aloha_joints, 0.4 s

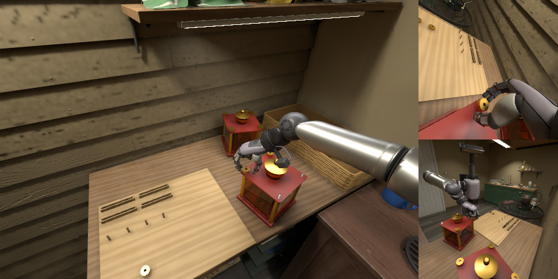R joints 121 47 55 87 -46 -52 -41, 547 -132 157, -2 -2 -100, 45 89 -2, 31, tips 12 17 105, 20 61 105, 5 61 105, -8 34 55. Torso joints 737. Base. Camera 137 -5 594, 79 -2 -61, -2 -100 0
[2.108, 0.824, 0.967, 1.514, -0.797, -0.909, -0.715, 0.39, 0.012, 0.017, 0.105, 0.020, 0.061, 0.105, 0.005, 0.061, 0.105, -0.008, 0.034, 0.055, 0.737, 0.000, 0.000, 0.000]

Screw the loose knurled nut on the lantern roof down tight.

[1.828, 0.496, 1.204, 0.861, -0.623, -1.688, -1.771, 0.33, 0.012, 0.021, 0.105, 0.020, 0.057, 0.105, 0.005, 0.058, 0.105, -0.008, 0.034, 0.055, 0.737, 0.000, 0.000, 0.000]
